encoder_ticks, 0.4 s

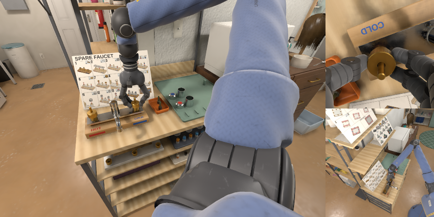R joints -15 123 15 126 -68 23 107, 545 -496 101, 0 0 -100, 84 54 0, 29, tips 0 -26 176, 15 26 178, -15 25 177. Torso joints 551. Base. Head -56 37. Camera 102 -80 520, 44 -66 -61, -83 -56 0
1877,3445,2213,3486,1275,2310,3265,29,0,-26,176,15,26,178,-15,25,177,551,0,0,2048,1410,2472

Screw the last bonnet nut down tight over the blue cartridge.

1877,3445,2212,3485,1277,2313,3240,29,0,-27,176,15,27,178,-15,26,177,551,0,0,2048,1410,2472
